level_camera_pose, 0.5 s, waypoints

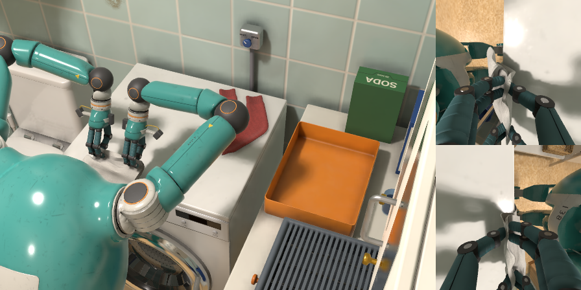R -288 1265 1138, -16 93 -34, -34 -37 -86, 0, tips 0 -10 144, 12 8 144, -12 7 145. L -395 1262 1182, -11 93 -35, 36 37 86, 0, tips 0 3 143, 12 -14 144, -12 -13 145. Base. Camera 2181, -2 72 69, 100 3 0
R428816534484593466466463414000t500500500i500500500m500500500 L401816546489593465536537586000t500500500i500500500m500500500 B500500500

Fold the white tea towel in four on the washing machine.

R437821555482590460467457416000t500526484i500483491m500479489 L410820566486590459536543583000t500477484i500519492m500520491
